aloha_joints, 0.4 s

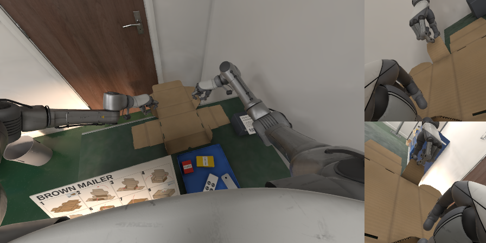R joints 36 26 -16 68 80 -77 -69, 682 -196 68, 4 23 -97, 16 96 24, 5, tips 18 37 120, 18 69 124, 7 47 80, -11 43 72. L joints 60 47 -100 86 10 2 60, 640 87 68, 11 -21 -97, -44 86 -24, 6, tips 18 -36 120, 18 -69 124, 7 -47 80, -11 -44 72. Torso joints 824. Base. Head -9 57. Camera 122 -10 729, 53 -8 -84, -15 -99 0
[1.040, 0.817, -1.742, 1.502, 0.179, 0.043, 1.047, 0.05, 0.018, -0.036, 0.120, 0.018, -0.069, 0.124, 0.007, -0.047, 0.080, -0.011, -0.044, 0.072, 0.621, 0.452, -0.272, 1.195, 1.396, -1.343, -1.209, 0.05, 0.018, 0.037, 0.120, 0.018, 0.069, 0.124, 0.007, 0.047, 0.080, -0.011, 0.043, 0.072, 0.824, 0.000, 0.000, 0.000, -0.150, 1.001]

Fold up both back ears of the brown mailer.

[1.071, 0.724, -1.744, 1.478, 0.201, -0.018, 1.067, 0.03, 0.018, -0.039, 0.121, 0.018, -0.069, 0.124, 0.007, -0.047, 0.079, -0.011, -0.044, 0.071, 0.595, 0.401, -0.308, 1.291, 1.338, -1.304, -1.109, 0.03, 0.018, 0.038, 0.121, 0.018, 0.069, 0.124, 0.006, 0.047, 0.080, -0.011, 0.044, 0.071, 0.824, 0.000, 0.000, 0.000, -0.152, 1.001]
